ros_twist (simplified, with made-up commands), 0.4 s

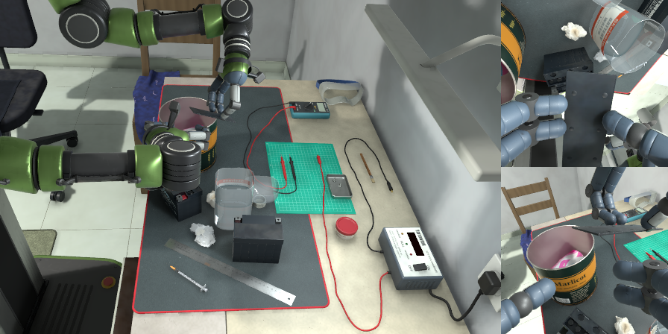R 448 82 248, 22 89 -39, 97 -26 -3, 48, tips 0 -34 130, 12 32 131, -12 32 131. L 521 130 252, -26 -38 -89, 38 -89 27, 29, tips 0 24 129, 12 -23 130, -12 -23 130. Base. Camera 555 -709 862, 5 74 -67, 100 0 7

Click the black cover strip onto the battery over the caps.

right_twist: {linear: {x: 0.009, y: -0.016, z: 0.050}, angular: {x: 0.54, y: -0.42, z: -0.03}}
right_gripper: {position: 0.048}
right_thumb: {thumb_x: 0.000, thumb_y: 0.000, thumb_z: 0.000}
right_index: {index_x: 0.000, index_y: 0.000, index_z: 0.000}
right_middle: {middle_x: 0.000, middle_y: 0.000, middle_z: 0.000}
left_twist: {linear: {x: -0.028, y: -0.008, z: 0.060}, angular: {x: -0.38, y: 0.41, z: 0.40}}
left_gripper: {position: 0.015}
left_thumb: {thumb_x: 0.000, thumb_y: 0.000, thumb_z: 0.000}
left_index: {index_x: 0.000, index_y: 0.000, index_z: 0.000}
left_middle: {middle_x: 0.000, middle_y: 0.000, middle_z: 0.000}
cmd_vel: {linear: {x: 0.000, y: 0.000}, angular: {z: 0.000}}
